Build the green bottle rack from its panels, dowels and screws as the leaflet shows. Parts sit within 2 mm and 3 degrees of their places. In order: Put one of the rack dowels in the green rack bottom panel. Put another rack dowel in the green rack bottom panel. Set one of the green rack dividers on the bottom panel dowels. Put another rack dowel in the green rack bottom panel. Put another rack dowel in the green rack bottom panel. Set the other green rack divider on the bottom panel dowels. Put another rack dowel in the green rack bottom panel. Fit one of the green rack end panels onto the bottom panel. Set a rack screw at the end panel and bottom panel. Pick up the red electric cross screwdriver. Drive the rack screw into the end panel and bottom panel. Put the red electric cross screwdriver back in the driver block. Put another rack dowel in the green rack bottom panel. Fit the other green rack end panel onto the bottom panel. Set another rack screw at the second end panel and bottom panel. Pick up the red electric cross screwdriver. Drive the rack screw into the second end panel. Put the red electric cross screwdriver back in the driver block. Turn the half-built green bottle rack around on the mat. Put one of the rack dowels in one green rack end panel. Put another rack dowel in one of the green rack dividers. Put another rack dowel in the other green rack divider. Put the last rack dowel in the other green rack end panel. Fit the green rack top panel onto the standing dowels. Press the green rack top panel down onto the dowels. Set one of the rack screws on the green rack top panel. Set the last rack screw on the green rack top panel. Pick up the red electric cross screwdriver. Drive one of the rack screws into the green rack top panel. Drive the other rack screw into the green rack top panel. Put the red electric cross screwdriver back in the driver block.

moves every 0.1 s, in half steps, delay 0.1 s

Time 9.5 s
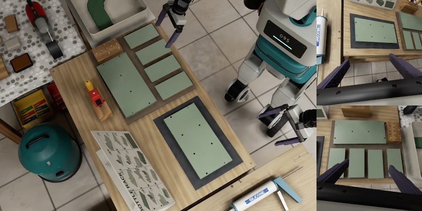C567 R487853494456588483464500593128e539816573 L600851369443582507451460577128e708825362

B504500499
B516500496
B531500493
B544500491
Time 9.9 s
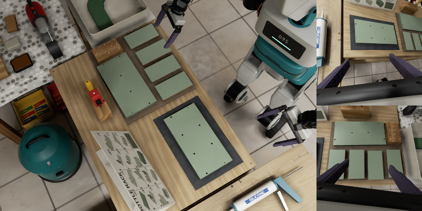C567 R485853493456588483465500594128e538816572 L597850367443582507452460578128e705825360

B551499489
B551499489
B545500490
B532500493
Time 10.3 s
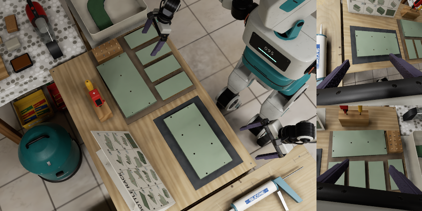C567 R468853482456588485468500595128e525816561 L576851353444582509454460579128e686825344

B515500496
hold
R503496503
hold
